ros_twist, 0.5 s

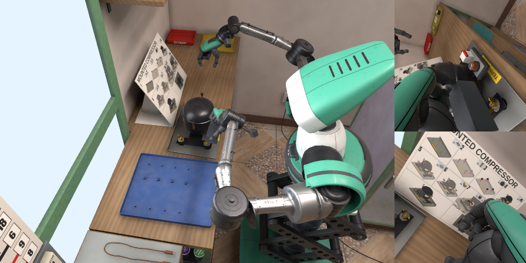R 486 -477 1039, -1 0 -100, 100 0 -1, 30, tips 15 16 125, 15 78 125, 6 44 74, -10 40 66, -21 39 59. L 418 -131 960, 47 -5 -88, 10 99 0, 58, tips 15 2 124, 15 -97 126, 6 -45 63, -10 -42 56, -22 -42 51. Base. Camera 374 719 1848, 9 -68 -73, -99 -14 0

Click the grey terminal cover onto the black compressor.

right_twist: {linear: {x: 0.000, y: 0.000, z: 0.000}, angular: {x: 0.00, y: 0.00, z: 0.00}}
right_gripper: {position: 0.031}
right_thumb: {thumb_x: 0.000, thumb_y: 0.000, thumb_z: 0.000}
right_index: {index_x: 0.000, index_y: 0.000, index_z: 0.000}
right_middle: {middle_x: 0.000, middle_y: 0.000, middle_z: 0.000}
right_ring: {ring_x: 0.000, ring_y: 0.000, ring_z: 0.000}
right_little: {little_x: 0.000, little_y: 0.000, little_z: 0.000}
left_twist: {linear: {x: -0.058, y: -0.202, z: -0.006}, angular: {x: 0.01, y: 0.01, z: 0.08}}
left_gripper: {position: 0.042}
left_thumb: {thumb_x: 0.000, thumb_y: 0.000, thumb_z: 0.000}
left_index: {index_x: 0.000, index_y: 0.000, index_z: 0.000}
left_middle: {middle_x: 0.000, middle_y: 0.000, middle_z: 0.000}
left_ring: {ring_x: 0.000, ring_y: 0.000, ring_z: 0.000}
left_little: {little_x: 0.000, little_y: 0.000, little_z: 0.000}
cmd_vel: {linear: {x: 0.000, y: 0.000}, angular: {z: 0.000}}
